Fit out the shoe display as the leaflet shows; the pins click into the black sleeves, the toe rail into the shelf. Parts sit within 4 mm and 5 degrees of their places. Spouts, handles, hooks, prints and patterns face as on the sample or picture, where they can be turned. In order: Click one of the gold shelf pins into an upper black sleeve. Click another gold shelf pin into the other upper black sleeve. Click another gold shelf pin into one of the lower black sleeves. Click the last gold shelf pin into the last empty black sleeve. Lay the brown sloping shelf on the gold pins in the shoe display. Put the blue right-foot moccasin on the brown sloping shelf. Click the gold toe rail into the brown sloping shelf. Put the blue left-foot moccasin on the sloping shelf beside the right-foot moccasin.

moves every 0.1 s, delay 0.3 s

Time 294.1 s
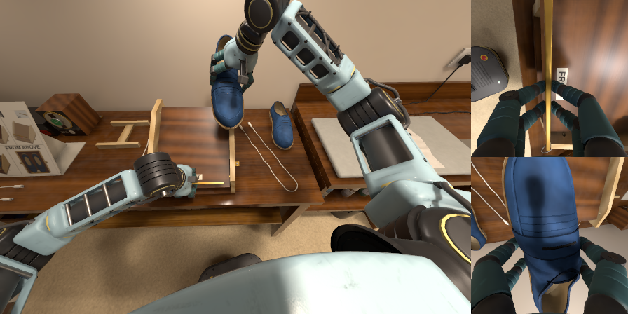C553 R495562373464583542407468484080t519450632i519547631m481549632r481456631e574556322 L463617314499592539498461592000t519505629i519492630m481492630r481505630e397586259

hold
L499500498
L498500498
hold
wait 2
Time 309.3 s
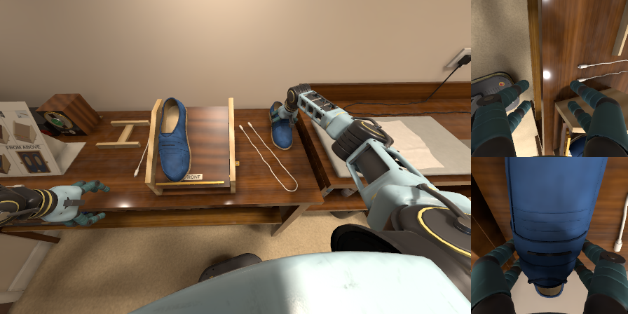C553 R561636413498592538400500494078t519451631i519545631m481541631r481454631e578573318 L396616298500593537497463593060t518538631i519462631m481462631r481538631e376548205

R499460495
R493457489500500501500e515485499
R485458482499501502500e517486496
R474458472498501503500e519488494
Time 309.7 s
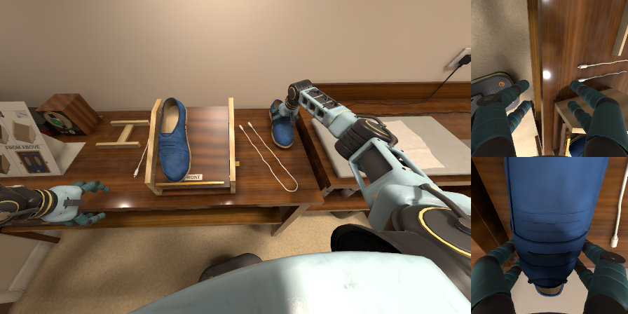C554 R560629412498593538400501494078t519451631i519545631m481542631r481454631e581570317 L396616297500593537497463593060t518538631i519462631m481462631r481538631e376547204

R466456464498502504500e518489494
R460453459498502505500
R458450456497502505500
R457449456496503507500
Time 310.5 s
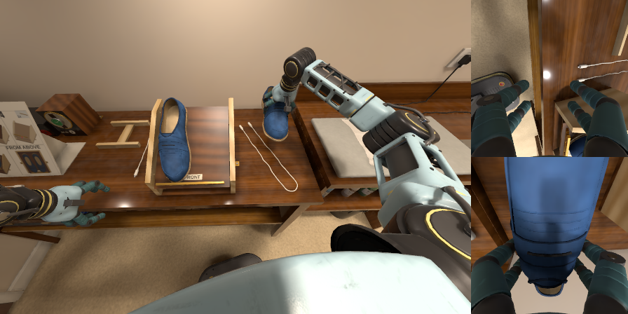C553 R540599392492594534400492499078t519451631i519545631m481541631r481454631e591563314 L396616297500593537497463593060t518538631i519462631m481462631r481538631e376548205

R454451458496506513500
R450457457500505511500e485490509
R446464455504504507500e481491510
R442476455511502501500e475491512
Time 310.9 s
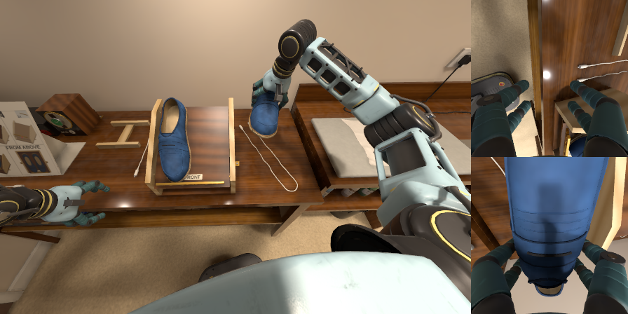C553 R525582378482594530402480506078t519451631i519545631m481541631r481454631e588559316 L396616297500593537497463593060t518538631i519462631m481462631r481538631e376548205

R440488456516501496500
R441502458520499491500
R444511462522497487500
R448521465523496485500
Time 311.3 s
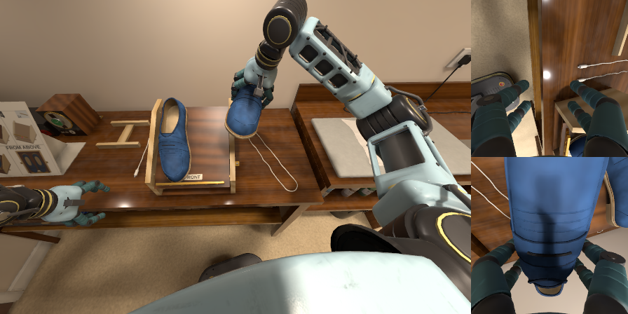C553 R506571364478590537404473509078t519451631i519545631m481541631r481454631e580557320 L396616298500593537497463593060t518538631i519462631m481462631r481538631e376548205

R452528469521496485500e449490508
R461531476518496488500e455491504 Le499504500
R472531483514497490500e465497501
R485528492508498494500e477505499
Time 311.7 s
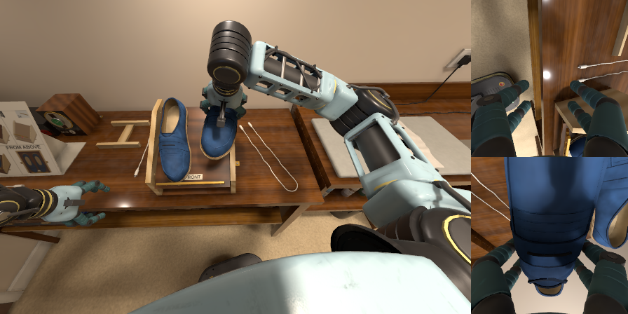C553 R487576352491580559401488501078t519451631i519545631m481541631r481454631e562555324 L396616298500593537497463593060t518538631i519462631m481462631r481538631e377548205

R494525498504499497500e489509499
R500516501e499505500
Re500503500
hold
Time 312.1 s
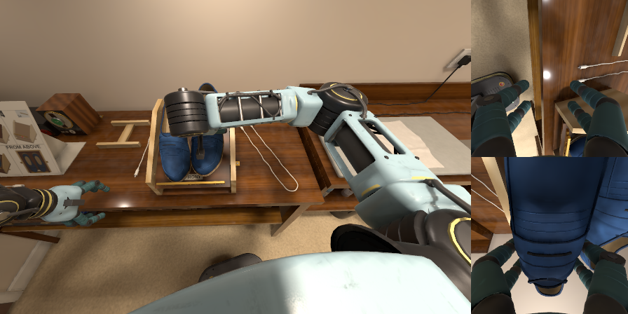C553 R478587347498571571400500498078t519451631i519545631m481542631r481454631e553556324 L396617298500593537497463593060t518538631i519462631m481462631r481538631e377548205

hold
hold
hold
hold
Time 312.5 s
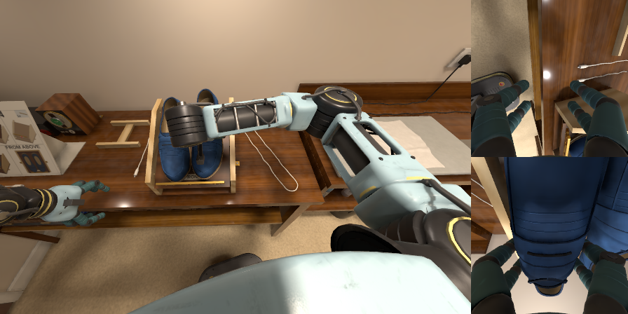C553 R477589348498570571400500497078t519451631i519545631m481542631r481454631e553555324 L396616298500593537497463593060t518538631i519462631m481462631r481538631e377548205

R502499500
hold
hold
R502498499
hold
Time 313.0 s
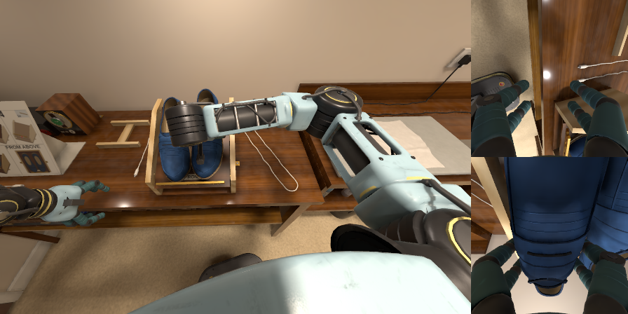C553 R477589348498570571400500497078t519451631i519545631m481542631r481454631e553555324 L396616298501593537497463593060t518538631i519462631m481462631r481538631e377548205

hold
R502506501502500500500
R503513503503499500500
R503518504
R503517504502499500500
R502514503
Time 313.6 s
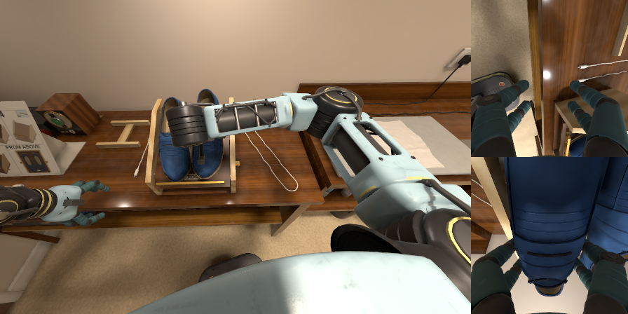C553 R478591349498569572400500497078t519451631i519545631m481542631r481454631e554556324 L396616298500593537497463593060t518538631i519462631m481462631r481538631e377548205

R502511502
R501505501
hold
hold
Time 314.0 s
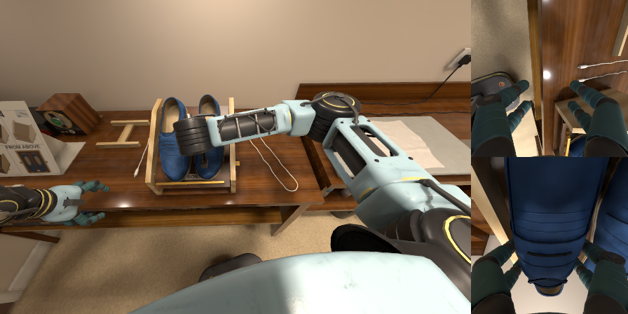C553 R478597350497568573400500496078t519451631i519545631m481542631r481454631e555559324 L396616298500593537497463593060t518538631i519462631m481462631r481538631e377548205

R501501499t500532497i500451486m500454486r500547488
R501501498t500511500i500482499m500483498r500517499
Rt500499500i500501500m500501500r500499500
Rt500497500i500503500m500503500r500497500
Rt500495500i500505500m500505500r500495500
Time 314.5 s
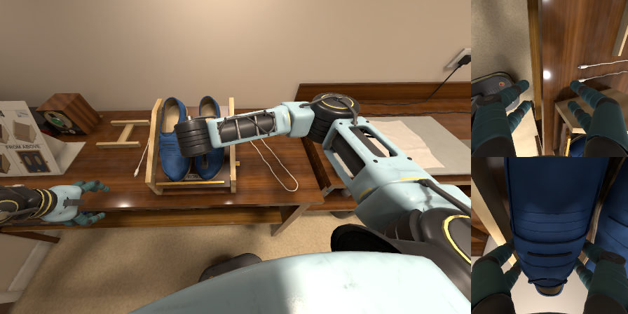C553 R478598351498568573400501496079t519451631i519546631m481542631r481454631e554559324 L396616298500593537497463593060t518538631i519462631m481462631r481538631e377548205

R501499499t500493500i500508500m500513500r500492500
R501492495t500495500
R502482491t500499501m500508500r500496500
R502472487i500502500m500502500
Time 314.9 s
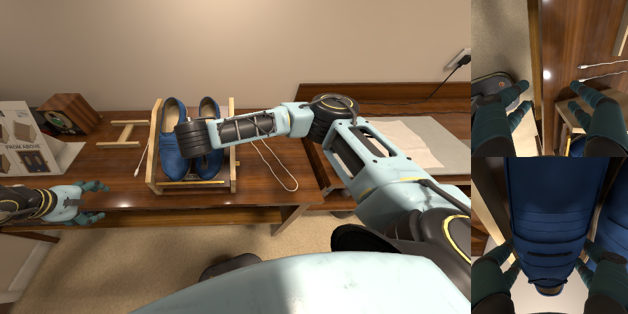C553 R478598350497568573400500496089t519445631i519551631m481548631r481449631e554559324 L396616298500593537497463593060t518538631i519462631m481462631r481538631e377548205

R502466485e496484501
R502465482t500501500e494475501
R503465477501501500500e494464500
R507466464502501500500e494454498
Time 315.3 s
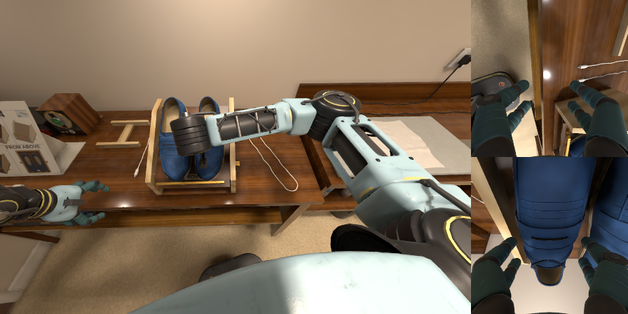C553 R478590347497568573400500496095t519444632i519556631m481556631r481445631e554556325 L396616298500593537497463593060t518538631i519462631m481462631r481538631e377548205

R513466451503501500500e491446493
R522468441506502499500e491439488
R530472440508503498500e490436482
R534481451e499442480
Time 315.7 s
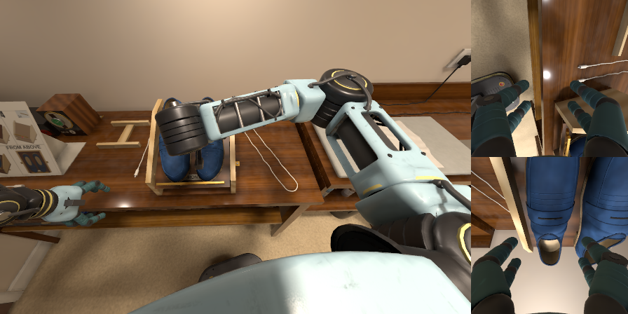C553 R479579336497567575400500496095t519445631i519556631m481555631r481445631e552542324 L396617298501593537497463593060t518538631i519462631m481462631r481538631e377548205

R535489468e511454482
R530498490497501500500e525470487
R524502507494500500500e534482491
R515504516492499501500e534489493
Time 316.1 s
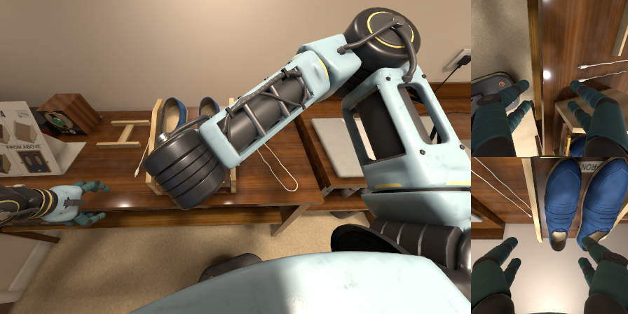C553 R490571319499561580400501498095t519445631i519556631m481555631r481445631e551522318 L396616298501593537497463593060t518538631i519462631m481462631r481538631e377548206

R508502517492498501500e528496496
R503500512
hold
hold
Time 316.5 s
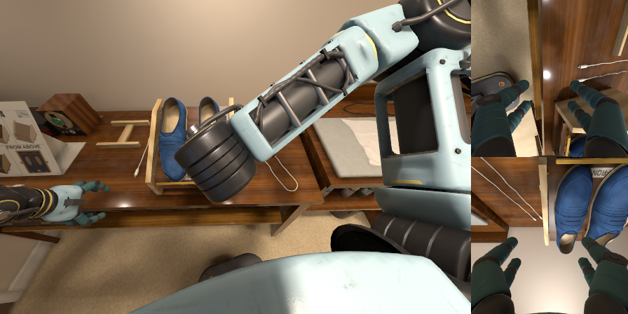C553 R495572322498566575400500497095t519445631i519556631m481555631r481445631e562517315 L396616298501593537497463593060t518538631i519462631m481462631r481538631e376548205

hold
R502500499
hold
hold
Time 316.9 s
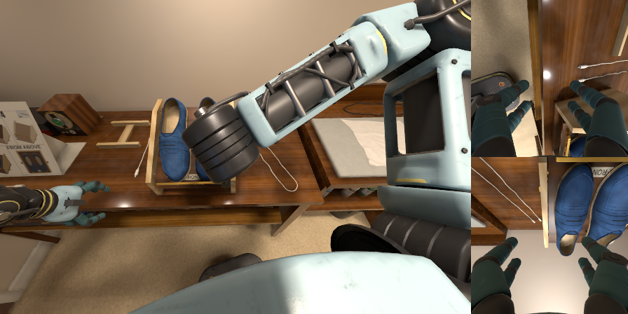C553 R495572324497568573400500496095t519445631i519556631m481555631r481445631e564518315 L396617298501593537497463593060t518538631i519462631m481462631r481538631e377548205

hold
hold
hold
hold
hold
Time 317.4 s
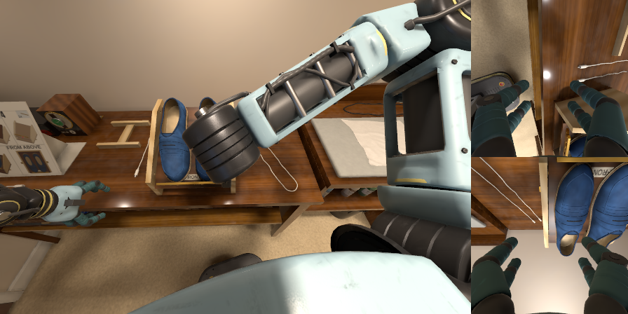C553 R495572324497568573400500496095t519445631i519556631m481555631r481445631e564518315 L396617298500593537497463593060t518538631i519462631m481462631r481538631e377548205

hold
hold
hold
hold
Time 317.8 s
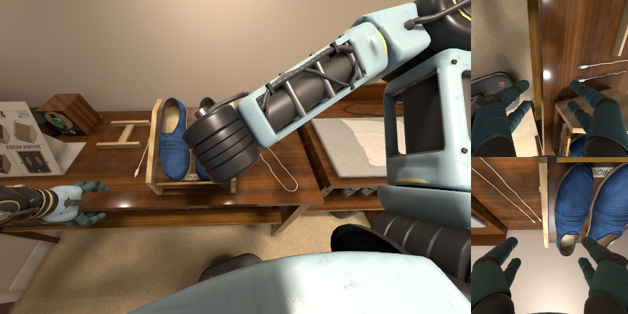C553 R495572324497568573400500496095t519445631i519556631m481555631r481445631e564518315 L396617298500593537497463593060t518538631i519462631m481462631r481538631e377548205

hold
hold
hold
hold
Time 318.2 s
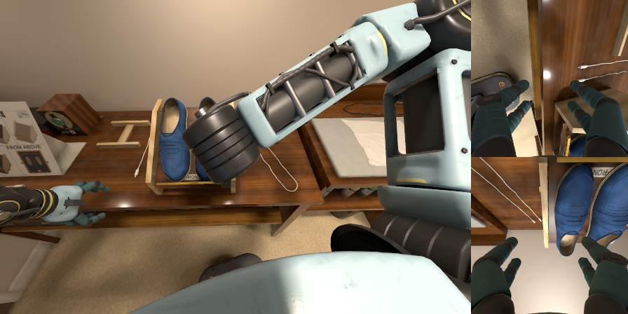C553 R495572324497568573400500496095t519445631i519556631m481555631r481445631e564518315 L396617298500593537497463593060t518538631i519462631m481462631r481538631e377548205

done
